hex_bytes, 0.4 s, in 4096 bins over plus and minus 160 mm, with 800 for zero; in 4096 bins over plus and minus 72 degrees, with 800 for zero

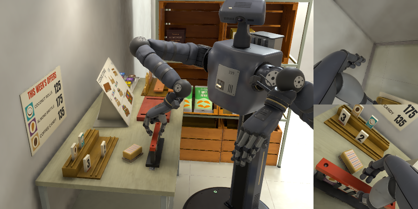R -7 649 1147, -1 100 -1, -99 -1 13, 24, tips 14 27 124, 24 66 126, 6 66 125, -11 43 56, -22 42 51. L 262 485 748, 0 100 0, 83 0 55, 96, tips 15 12 123, 21 -106 124, 4 -106 125, -13 -107 122, -28 -104 102. Camera 752, 0 41 91, 100 0 0

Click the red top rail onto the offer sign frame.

8097784C08008008007A280C7727FF80089A7FF80188D8007FE7DF8527FC7E98477FF800800800800800000800800800800800800800800800800800800800800800
